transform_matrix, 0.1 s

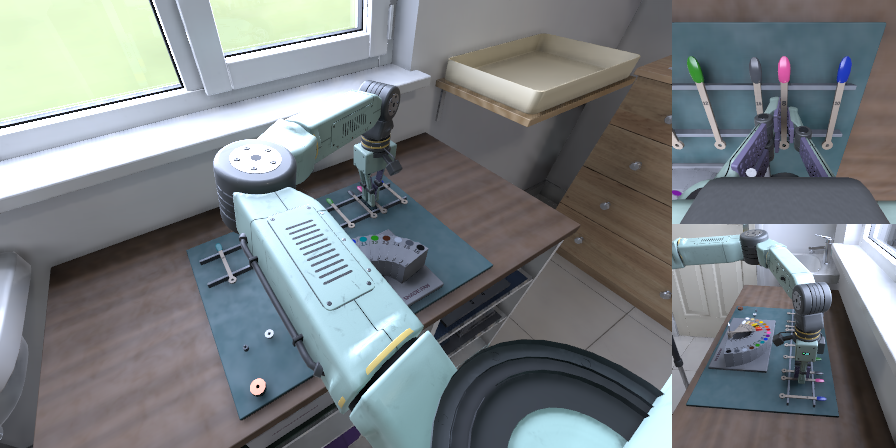R 740 -321 35, 0 0 -100, -8 -100 0, 7. Base. Camera 273 91 546, 60 -38 -70, -57 -82 -3
matrix: 0.997 -0.075 0.001 0.740 -0.075 -0.997 0.001 -0.321 0.001 -0.001 -1.000 0.035; gripper: 0.007
base: 0.000 0.000 0.000

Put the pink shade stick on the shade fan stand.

matrix: 0.997 -0.075 0.001 0.740 -0.075 -0.997 0.001 -0.321 0.001 -0.001 -1.000 0.041; gripper: 0.000
